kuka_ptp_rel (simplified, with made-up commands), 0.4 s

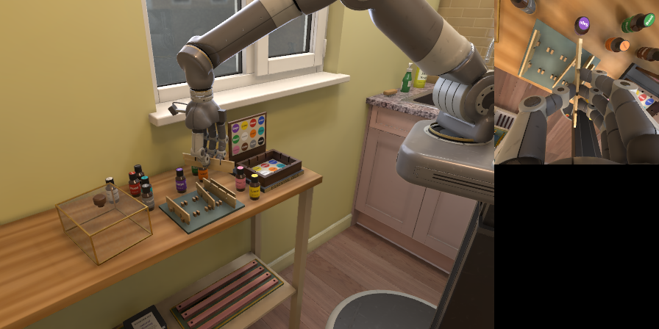R joints -44 46 -24 78 -3 70 76, 632 306 140, 1 -4 -100, 23 -97 4, 0, tips 0 -11 175, 30 10 178, 0 10 177, -30 10 177. Torso joints 817. Base. Camera 64 930 543, 51 -73 -45, -83 -56 -1

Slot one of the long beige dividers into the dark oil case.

PTP_REL {A1 5.07, A2 -6.57, A3 3.19, A4 10.18, A5 -1.36, A6 -6.62, A7 -16.43}
